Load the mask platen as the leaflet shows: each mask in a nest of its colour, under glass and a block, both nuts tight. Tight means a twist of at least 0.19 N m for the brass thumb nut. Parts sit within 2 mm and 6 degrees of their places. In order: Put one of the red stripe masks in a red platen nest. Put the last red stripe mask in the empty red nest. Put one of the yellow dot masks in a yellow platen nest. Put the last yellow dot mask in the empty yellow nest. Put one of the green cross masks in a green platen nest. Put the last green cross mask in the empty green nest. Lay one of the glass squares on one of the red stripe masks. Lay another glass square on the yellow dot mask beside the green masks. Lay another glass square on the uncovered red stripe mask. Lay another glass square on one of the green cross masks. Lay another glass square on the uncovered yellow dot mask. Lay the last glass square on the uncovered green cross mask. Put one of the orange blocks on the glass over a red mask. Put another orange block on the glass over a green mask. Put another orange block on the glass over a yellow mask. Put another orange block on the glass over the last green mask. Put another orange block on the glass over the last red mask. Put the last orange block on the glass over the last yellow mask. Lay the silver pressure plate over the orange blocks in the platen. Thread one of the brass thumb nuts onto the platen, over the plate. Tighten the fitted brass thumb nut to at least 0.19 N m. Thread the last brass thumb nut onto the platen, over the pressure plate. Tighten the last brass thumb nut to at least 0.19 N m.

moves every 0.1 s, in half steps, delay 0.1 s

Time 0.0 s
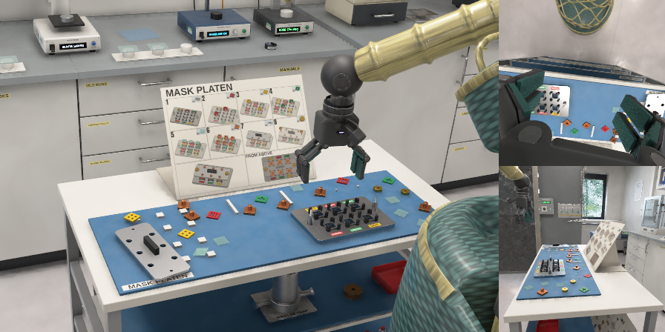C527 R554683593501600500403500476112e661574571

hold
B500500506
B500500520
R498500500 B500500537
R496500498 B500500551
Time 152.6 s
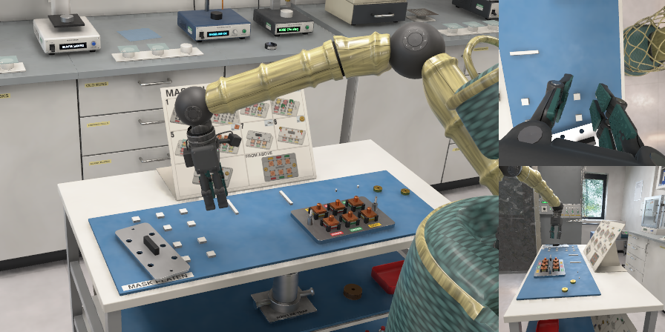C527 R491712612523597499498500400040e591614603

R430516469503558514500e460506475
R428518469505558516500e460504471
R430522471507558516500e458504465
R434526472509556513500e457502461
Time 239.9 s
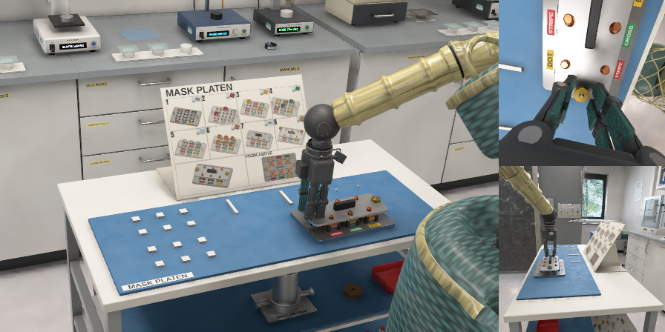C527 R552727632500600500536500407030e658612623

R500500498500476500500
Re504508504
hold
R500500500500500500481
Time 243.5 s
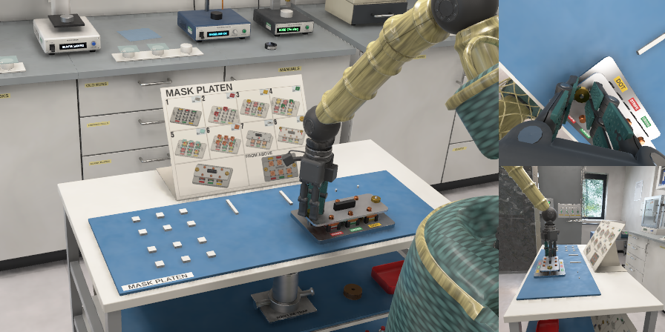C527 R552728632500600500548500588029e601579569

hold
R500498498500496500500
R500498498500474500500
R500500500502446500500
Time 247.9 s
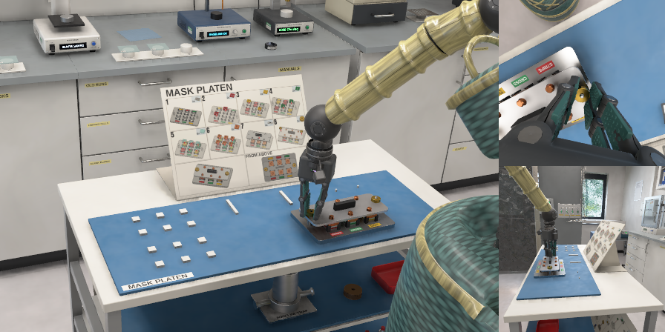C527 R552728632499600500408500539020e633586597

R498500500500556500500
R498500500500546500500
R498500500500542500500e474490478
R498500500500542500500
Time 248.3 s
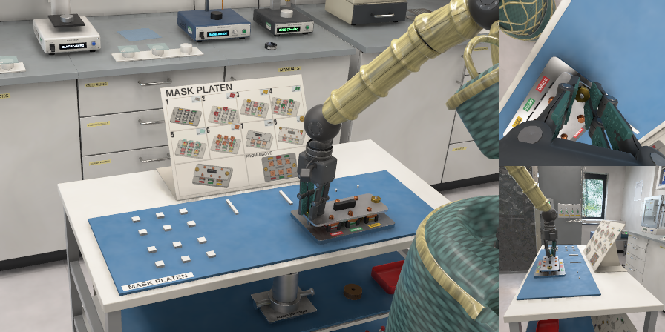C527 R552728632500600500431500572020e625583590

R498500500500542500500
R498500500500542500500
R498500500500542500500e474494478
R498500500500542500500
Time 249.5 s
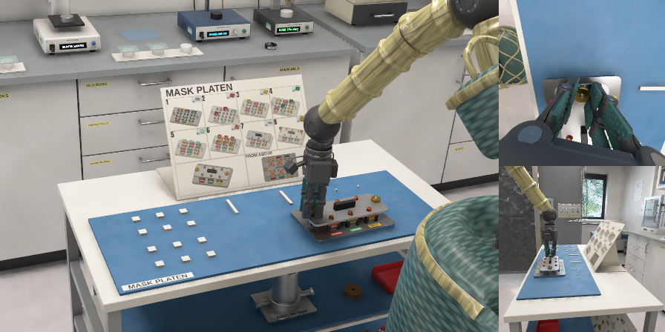C527 R552728632500600500489500599021e612579579

hold
hold
R500500500500506500500
R500500500500510500500
R500500500500510500500
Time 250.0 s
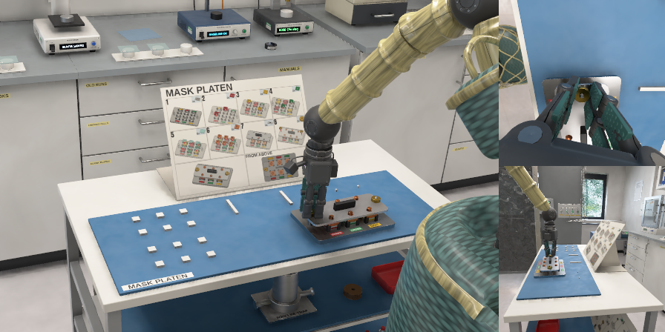C527 R552728632500600500490500600021e612579579

R500500500500508500500
R500500500500506500500
hold
hold
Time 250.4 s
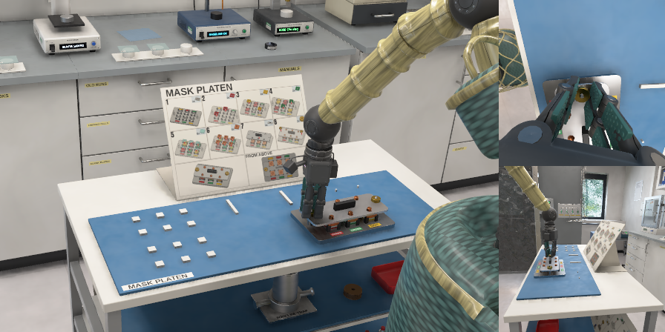C527 R552728632500600500494500600021e611579578

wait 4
R500500500500510500500
R500500502500516500500
R500500500500516500500
hold
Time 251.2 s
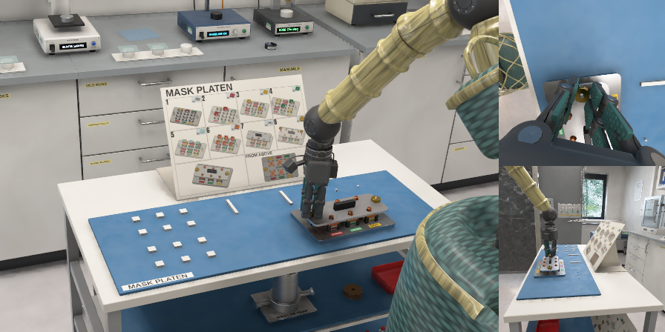C527 R552728632500600499499501600021e610579577

hold
R500500500500504500500
hold
hold
R500500500500502500512
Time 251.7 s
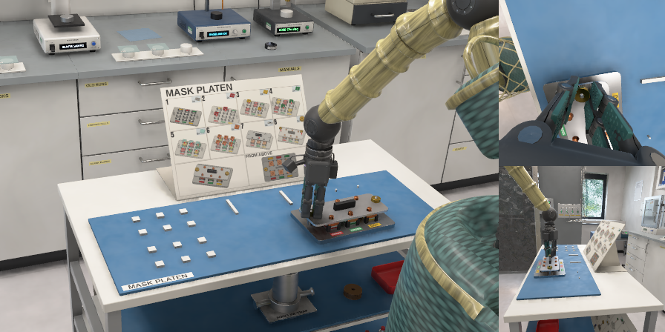C527 R552728632500600499503501600021e610579577

hold
hold
R500500500
hold
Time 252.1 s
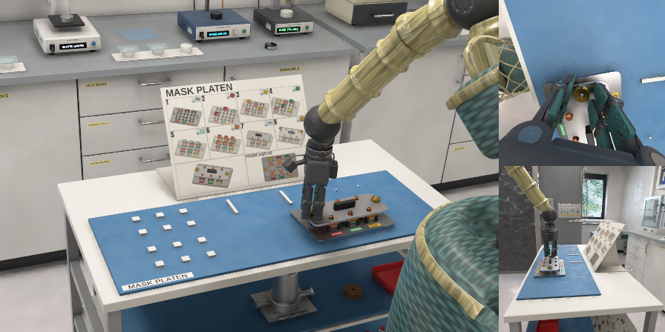C527 R552728632500600499503501600033e610579577

hold
R500486500
R500468498500500500540
R502450496500500500540
R506438494502500500540
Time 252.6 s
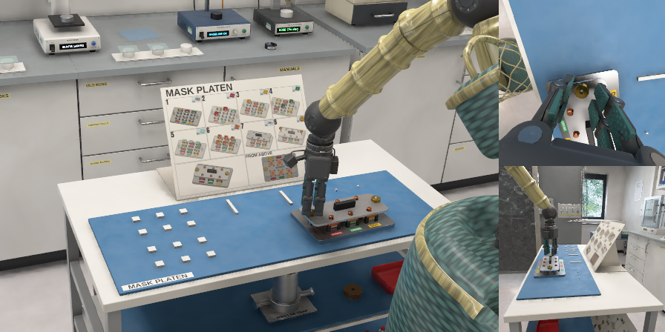C527 R552723632500600499504501600043e611578575

R513430485500500500540e537466461
R520428475500500500539e547464457
R524434470e545466455
R524444470e539470457
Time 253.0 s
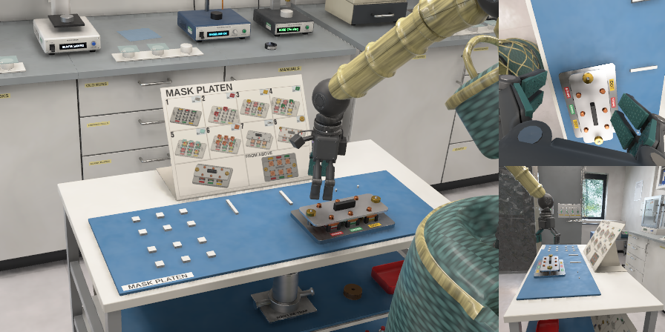C527 R556708628499600500504500600111e619571566

R520454475e532476464
R517462481e526482470
R511468487e521488479
R505472492
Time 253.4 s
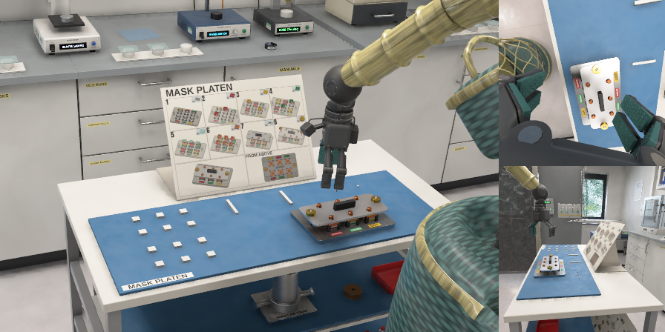C527 R560699623499600500504500600112e626565558

R502482496
R500490500
hold
R500500500
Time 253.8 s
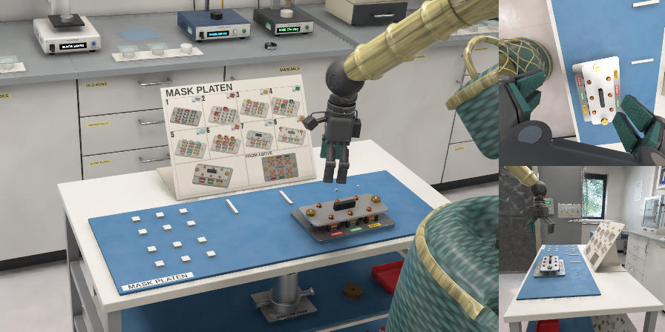C527 R560695623500600500504500600112e629563555

hold
hold
hold
hold
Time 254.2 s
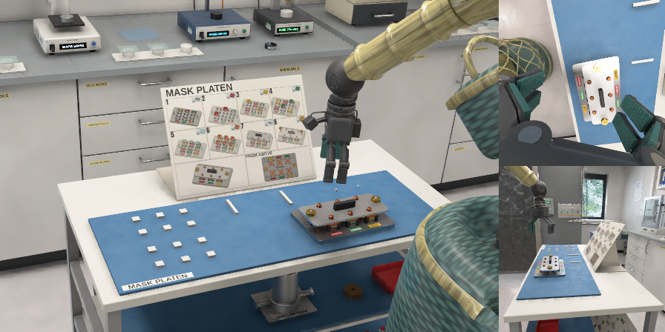C527 R560695623500600500504500600112e629564555

hold
hold
hold
hold
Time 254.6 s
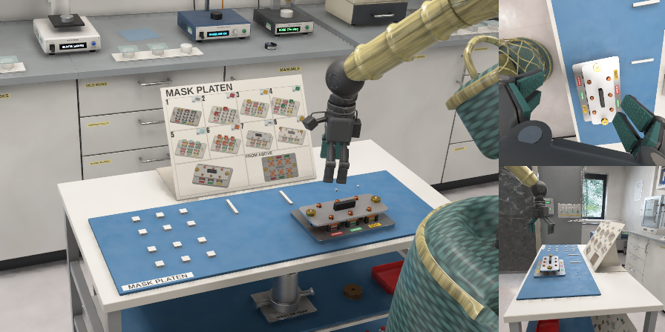C527 R560695623500600500504500600112e629564555

done
